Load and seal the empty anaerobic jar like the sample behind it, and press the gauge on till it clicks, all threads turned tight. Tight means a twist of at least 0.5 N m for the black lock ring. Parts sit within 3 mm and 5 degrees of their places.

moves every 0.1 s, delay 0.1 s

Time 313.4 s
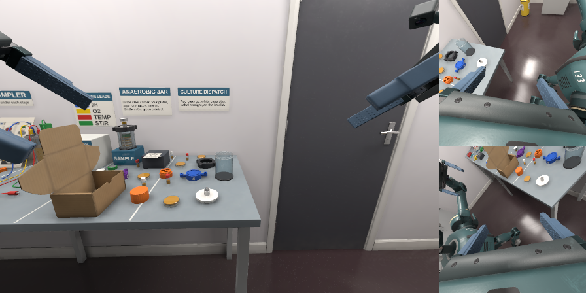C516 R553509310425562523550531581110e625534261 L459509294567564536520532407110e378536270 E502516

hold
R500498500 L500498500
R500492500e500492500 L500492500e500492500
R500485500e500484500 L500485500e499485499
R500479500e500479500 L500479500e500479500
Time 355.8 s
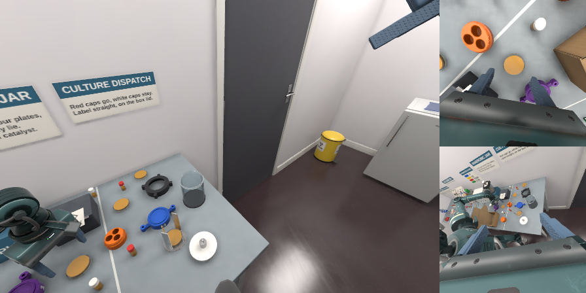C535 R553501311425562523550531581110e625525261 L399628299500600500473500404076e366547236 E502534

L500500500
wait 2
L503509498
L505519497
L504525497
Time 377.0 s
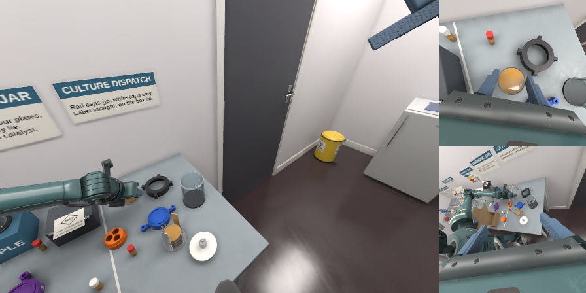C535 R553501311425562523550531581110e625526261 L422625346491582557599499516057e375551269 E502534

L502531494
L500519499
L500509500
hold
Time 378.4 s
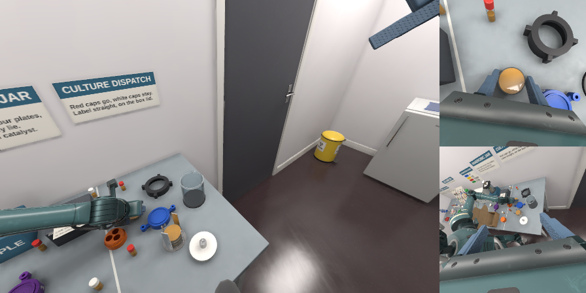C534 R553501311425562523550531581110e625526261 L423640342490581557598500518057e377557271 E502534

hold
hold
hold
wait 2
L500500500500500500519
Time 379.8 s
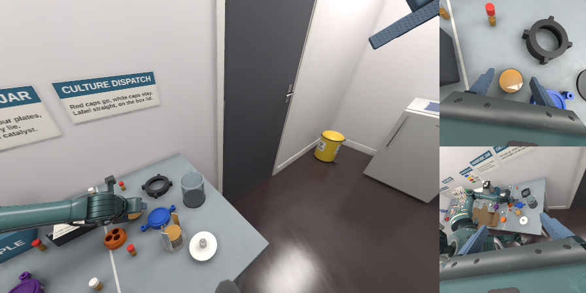C535 R553501311425562523550531581110e625526261 L423633342491583555598499518076e375554269 E502534

L501489499485499497500
L501495499483499497500
L501498499482500497500
L501499498482500496500e509493516
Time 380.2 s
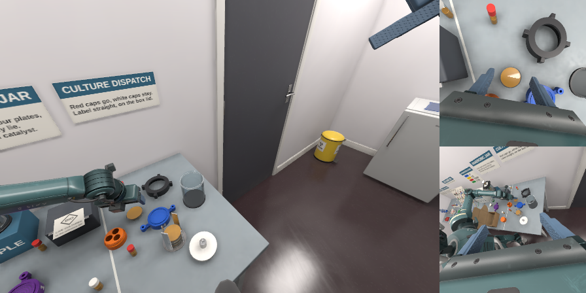C535 R553501311425562523550531581110e625526261 L423629341493592538598500518076e376551271 E502534

L501500497482500496500
L501499498484500497500
L501499498486500497500
L501499498488499497500
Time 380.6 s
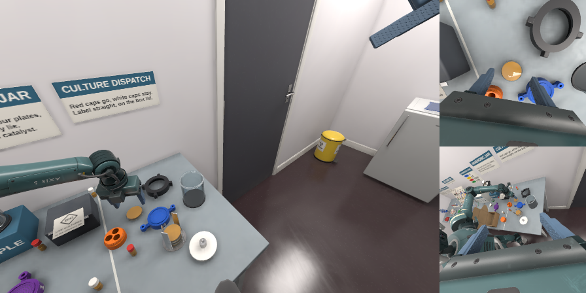C535 R553500311425562523550531581110e625525261 L424628341497599513598500518076e380549278 E502534

L501499498492499498500
L500500499495500499500
hold
L500500500
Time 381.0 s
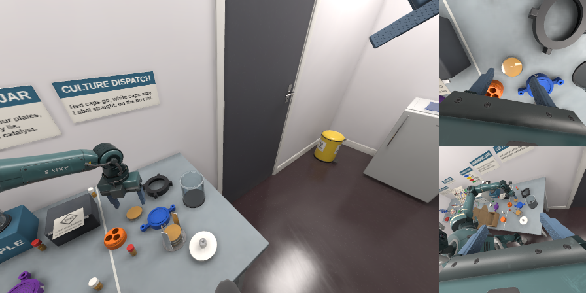C535 R553500311425562523550531581110e625525261 L424628340500600500598500518076e383549281 E502534

hold
hold
hold
L499509500
L499518501
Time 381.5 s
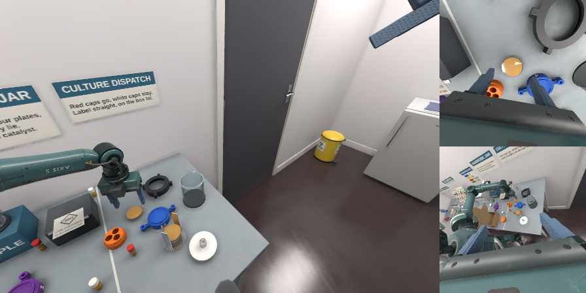C535 R553500311425562523550531581110e625525261 L424628340500600500598500518076e383549281 E502534

L499525501
L499526500501500500500
L499521500
L500514500
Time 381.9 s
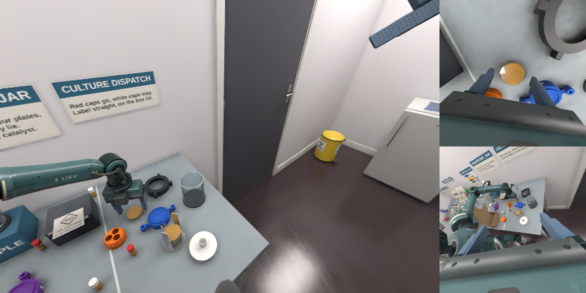C535 R553500311425562523550531581110e625525261 L423639340500600500598500518076e385554283 E502534

L500506500
hold
hold
L500500500500500500477
hold
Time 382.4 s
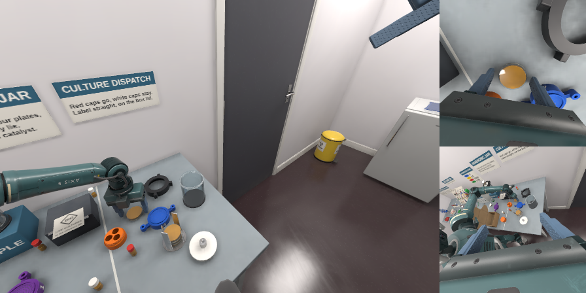C535 R553500311425562523550531581110e625525261 L423641340500600500598500518076e385554283 E502534

hold
hold
hold
hold
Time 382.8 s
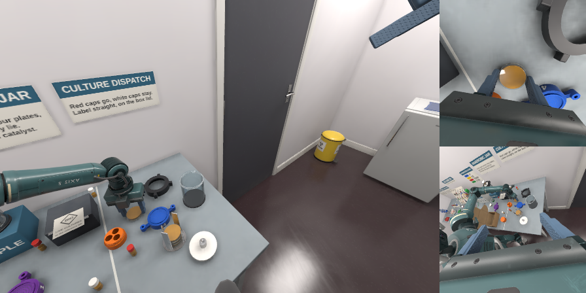C535 R553500311425562523550531581110e625525261 L423641340500600500598500518056e385554283 E502534

L500497500
L500486500
L501473500
L505461497500499500500
L511455493500497500500e495480496
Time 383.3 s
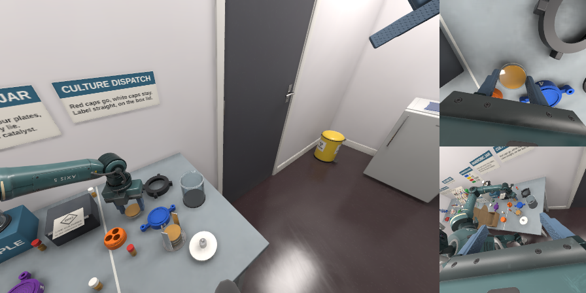C535 R553500311425562523550531581110e625525261 L424635340500600501598500518056e384552282 E502534

L524458487499495500500e497482497
L535467481499493500500e501488503
L541472480500492500500
L544473481500492500500
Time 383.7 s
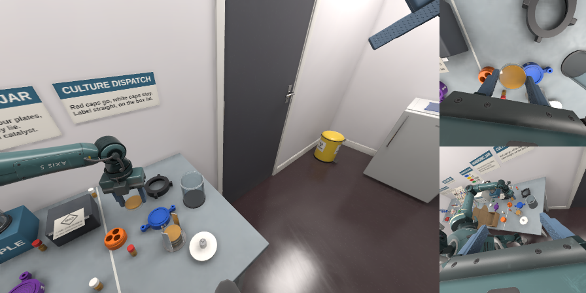C535 R553501311425562523550531581110e625526261 L433618335500600500597500525056e383546281 E502534

L546480480499492500500
L547487477499491500500
L545496475500491500500
L542502474500492500500e520498519
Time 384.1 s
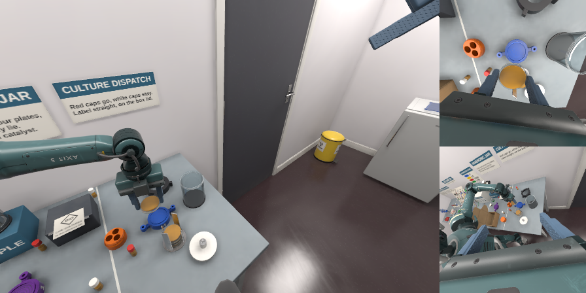C535 R553501311425562523550531581110e625526261 L454609324499600500592501539056e390543289 E502534

L529509480499495499500
L517513488500497499500
L507510495
hold
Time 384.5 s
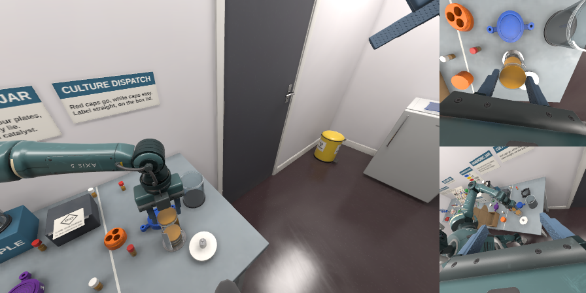C535 R553501311425562523550531581110e625526261 L465612316500600500589500545056e394543293 E502534

hold
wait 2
L498504501
L498509501
L499515500
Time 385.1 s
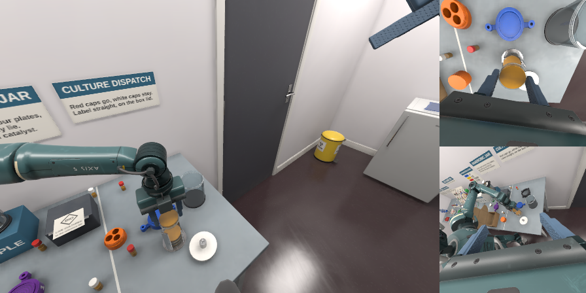C535 R553501311425562523550531581110e625526261 L465614316500600500589500545056e395545293 E502534

L500520500
L500526500
L500529500
L500522500
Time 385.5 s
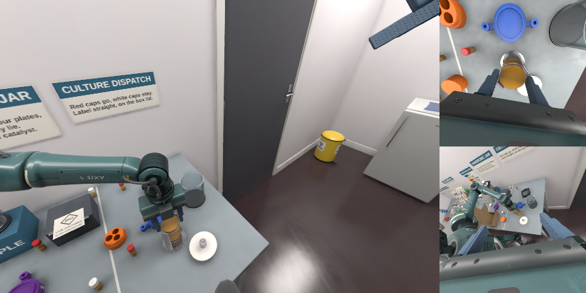C535 R553501311425562523550531581110e625526261 L465622316500600500589500545056e395548293 E502534

L500513500
hold
L500501500
hold
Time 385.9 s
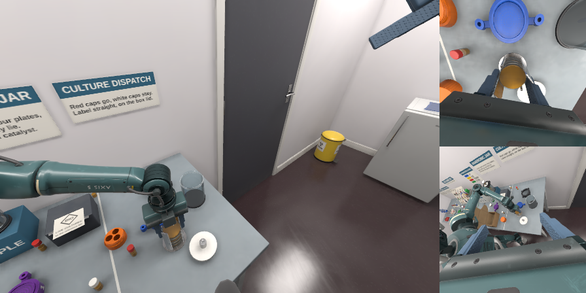C535 R553501311425562523550531581110e625526261 L465629316500600500589500545056e396552294 E502534

hold
L500500500500500501510
L500500500500500501508
hold
hold
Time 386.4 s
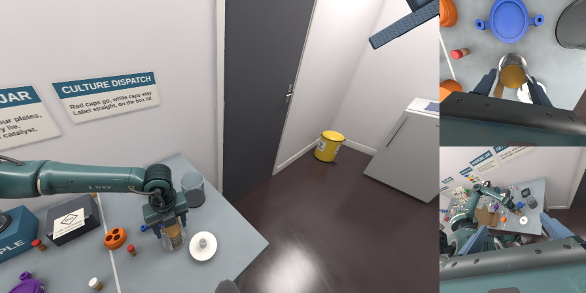C535 R553501311425562523550531581110e625526261 L465629316499600500589501545066e397552294 E502534

L500493500
L500480500
L498467500500499500500e494480497
L494457498
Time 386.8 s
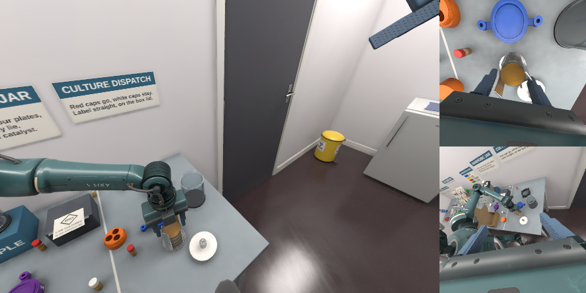C535 R553501311425562523550531581110e625526261 L465625316499600500589501545064e396550294 E502534

L482462494501497501500
L464477488502494502500
L452490485502492503500
L447495485502491503500
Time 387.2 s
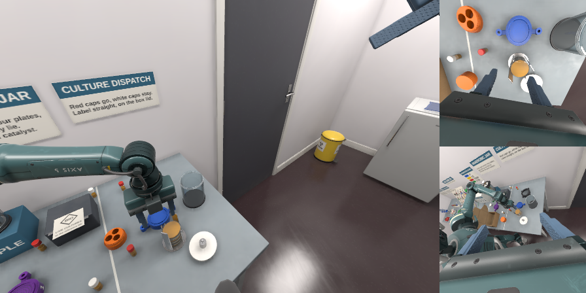C535 R553501311424562523550531581110e625526261 L454610313497600503586501551064e384542282 E502534

L447496487502491503500
L447497488502492504500
L448498489503492504500
L447499489503491504500
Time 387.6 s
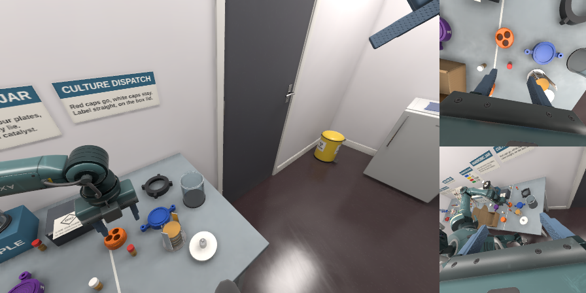C535 R553501311424562523550531581110e625526261 L434608308493600505580502560064e374543266 E502534

L447499489503492504500
L447500489502492504500
L446502489502491504500
L446503490503491504500
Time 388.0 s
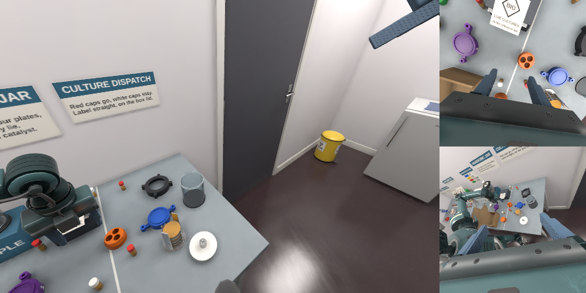C535 R553501311425562523550531581110e625526261 L411608304487599509571503570064e367545244 E502534

L447504489503491504500e501505459
L448506489503492504500e502506462
L448508489503492504500e504506468
L448509488503491504500e505506472
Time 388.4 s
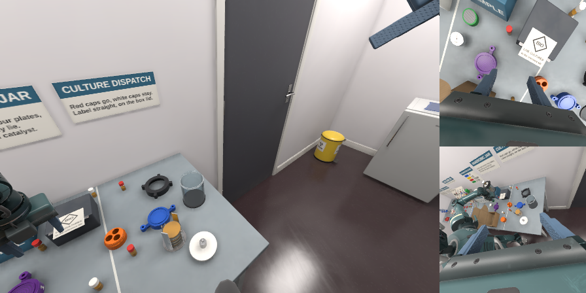C535 R553501311425562523550531581110e625526261 L387610300481597511561503579064e366548226 E502534

L449512488503491504500
L450514487503492503500
L450516486503492503500
L451519485503492504500
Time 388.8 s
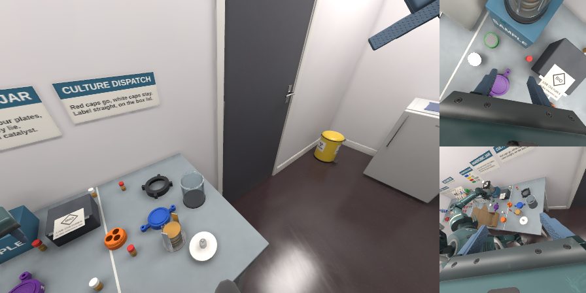C535 R553501311425562523550531581110e625526261 L365615295475596512550502586064e368550215 E502534

L455521485502492504500e503503490
L461521487502492504500
L468518489502493503500
L479512492502496502500
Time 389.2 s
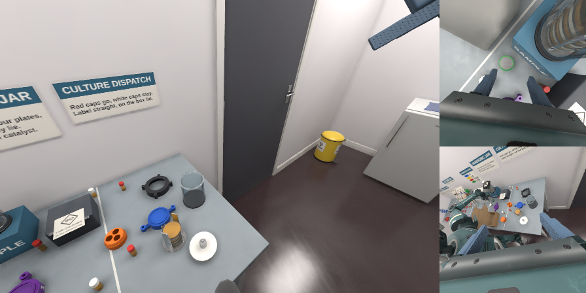C535 R553501311425562523550531581110e625526261 L345624290468594512539501592064e369550211 E502534

L489506496501498501500
L496502498
hold
hold
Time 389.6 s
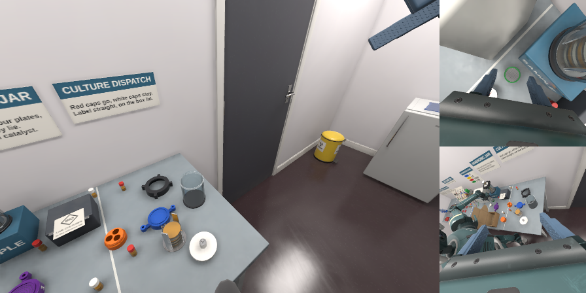C535 R553501311425562523550531581110e625526261 L339627288466593512535500593064e369550211 E502534

hold
hold
L500509502
L499519503
L499526503500501500500
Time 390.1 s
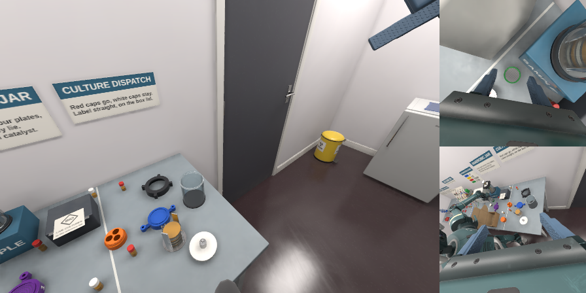C535 R553501311425562523550531581110e625526261 L339630288466593512535501594064e369550211 E502534

L499529502
L500523501
L500514500
L500507500
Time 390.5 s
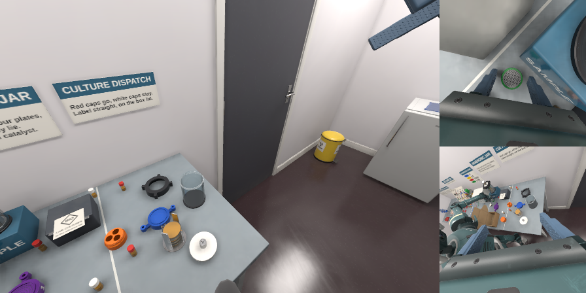C535 R553501311425562523550531581110e625526261 L339640289466593513536500593064e368549218 E502534

hold
hold
hold
L500499500500500500477
hold
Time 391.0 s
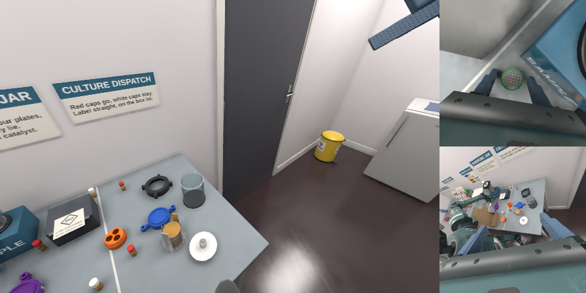C535 R553501311425562523550531581110e625526261 L339642289466593513536500593064e367549219 E502534

L500500500
hold
hold
hold
L500493500
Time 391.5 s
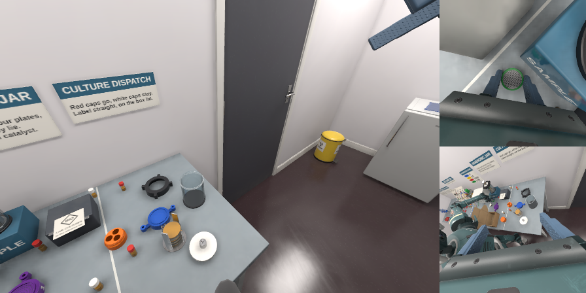C535 R553501311425562523550531581110e625526261 L339641289466593513536500593045e367549219 E502534

L500481500
L503467501500501500500
L508457502500502500500
L519457506500506500500e505500481
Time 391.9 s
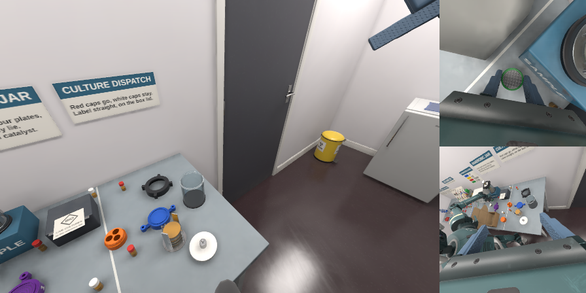C535 R553501311425562523550531581110e625526261 L339634289466593513537500593045e368549215 E502534

L534465512500511499500e504503487
L544473515500514500500
L547479516500515500500
L549483515500515499500
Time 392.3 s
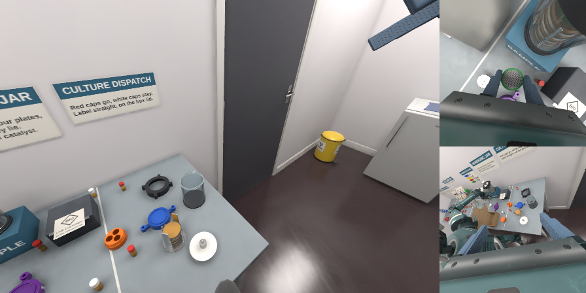C535 R553501311425562523550531581110e625526261 L352618293468593518550500587045e370550209 E502534

L551485515500516499500e497500507
L552487514500516500500e496501511
L552489514500515500500e495500517
L552490515500515499500e495500524
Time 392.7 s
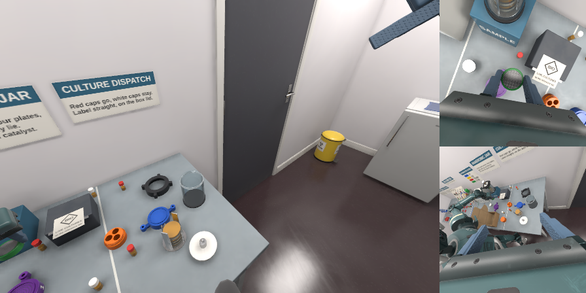C535 R553501311425562523550531581110e625525261 L374610298473593525569500573045e369548213 E502534

L552492515500515499500
L552494514500515500500
L553497513500515500500
L554498514500516499500
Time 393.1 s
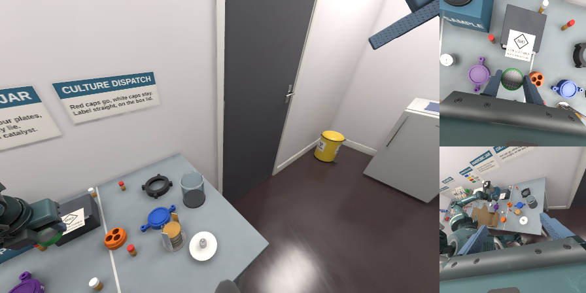C535 R553501311425562523550531581110e625526261 L397607304480593530583500555045e366547225 E502534

L554499515500516499500
L554501514500515500500
L554503514500515500500
L554504515500515500500e515497558
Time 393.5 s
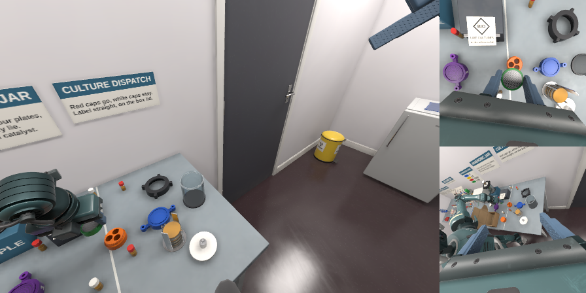C535 R553501311425562523550531581110e625526261 L421607309487593534594500535045e367546246 E502534

L553506515500515499500e520497556
L551507514500515499500e522499551
L547508512500514500500e525500545
L537507509501511500500e522501535
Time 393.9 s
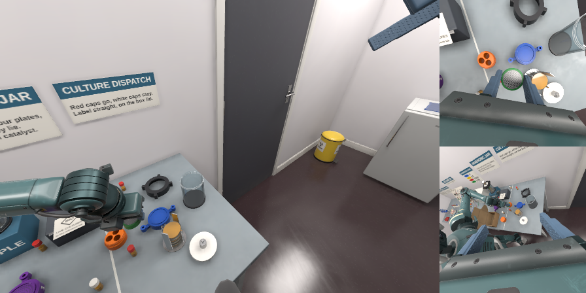C535 R553501311425562523550531581110e625526261 L444609315495593536599500513045e376545271 E502534

L524504507501507499500
L513502503500504499500
hold
L501500500
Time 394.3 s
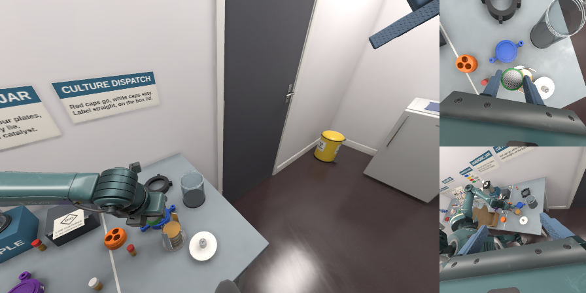C535 R553501311425562523550531581110e625526261 L455611318500593536600500501045e383545281 E502534

hold
hold
hold
L504501500
L510502500
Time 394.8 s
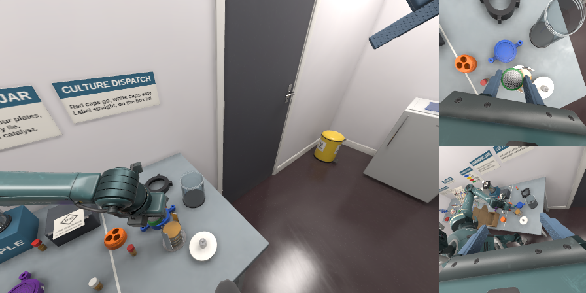C535 R553501311425562523550531581110e625526261 L456611318500593536600500501045e383545282 E502534

L519504500
L524507499
L518511499
L509515500
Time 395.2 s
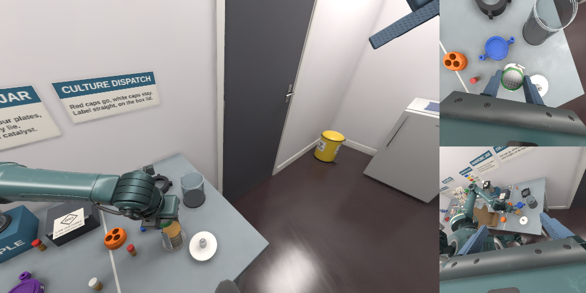C535 R553501311425562523550531581110e625526261 L464614317500593536600500501045e389547288 E502534

L502521500
L500525499e504511502
L500521499e503507502
L500513500
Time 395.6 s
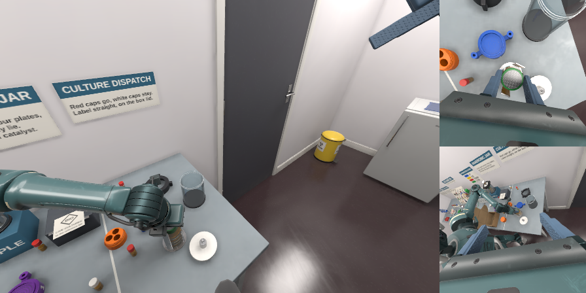C535 R553501311425562523550531581110e625526261 L465624317500593536600500501045e393552291 E502534

L500506500
hold
hold
hold
L500500500500500500510
